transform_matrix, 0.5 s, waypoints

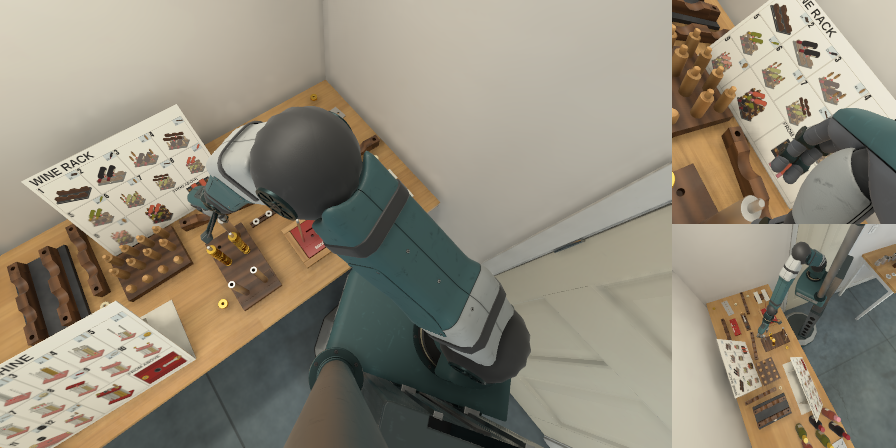R 190 585 203, 0 0 -100, 24 97 0, 44, tips 15 17 125, 24 76 125, 7 76 125. Base. Head 18 69. Camera -7 190 924, 34 11 -93, 31 -95 0
matrix: -0.970 0.243 -0.001 0.190 0.243 0.970 0.001 0.585 0.001 0.001 -1.000 0.203; gripper: 0.044; thumb: 0.015 0.017 0.125; index: 0.024 0.076 0.125; middle: 0.007 0.076 0.125
base: 0.000 0.000 0.000
head: 0.313 1.201

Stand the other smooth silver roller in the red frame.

matrix: -0.970 0.244 0.001 0.192 0.244 0.970 0.001 0.586 0.000 0.001 -1.000 0.140
head: 0.310 1.199
